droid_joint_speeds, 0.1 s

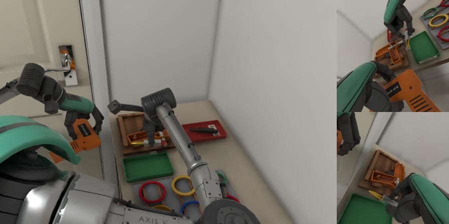R joints 62 62 -59 122 63 -64 24, 472 -145 87, -2 0 -100, 83 56 -2, 3, tips 15 34 124, 16 60 125, 7 44 64, -10 41 57, -21 40 52. L joints 41 32 -47 136 30 -96 39, 385 27 93, 0 0 -100, -89 46 0, 46, tips 16 -15 124, 23 -77 125, 6 -76 125, -10 -43 56, -22 -42 51. Torso joints 233. Base. Camera -71 -519 659, 70 41 -58, 53 -85 3

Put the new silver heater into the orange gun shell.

[0.12, -0.52, -0.08, -0.24, -0.66, -0.57, 0.98, 0.99, 0.000, 0.000, 0.000, 0.000, 0.000, 0.000, 0.000, 0.000, 0.000, 0.000, 0.000, 0.000, 0.000, 0.000, 0.000, 0.00, 0.00, 0.00, 0.00, 0.00, 0.00, 0.00, 0.68, 0.000, 0.000, 0.000, 0.000, 0.000, 0.000, 0.000, 0.000, 0.000, 0.000, 0.000, 0.000, 0.000, 0.000, 0.000, 0.000, 0.000, 0.000, 0.00]
